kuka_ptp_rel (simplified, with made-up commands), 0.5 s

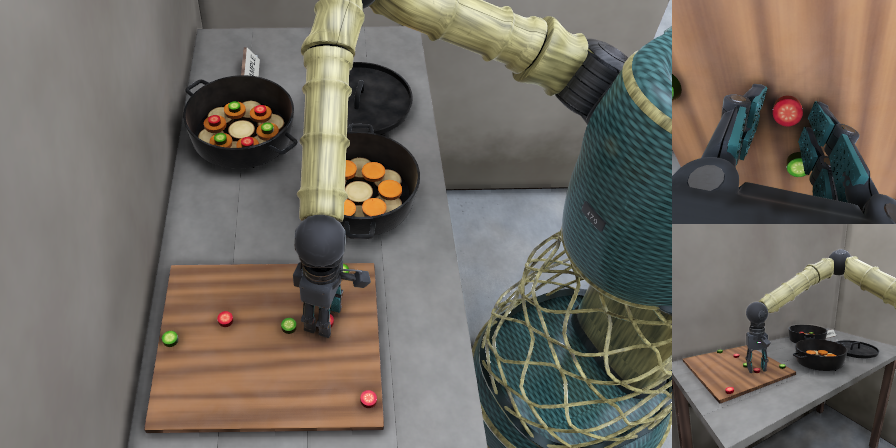R joints 118 30 51 106 -70 -62 107, 716 -90 838, 0 0 -100, 70 72 0, 47. Torso joints 538. Base. Camera 993 575 1993, -26 -57 -78, -91 42 0

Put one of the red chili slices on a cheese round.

PTP_REL {A1 0.04, A2 -0.09, A3 0.02, A4 0.00, A5 0.10, A6 -0.01, A7 0.03}
GRIP(25.7)
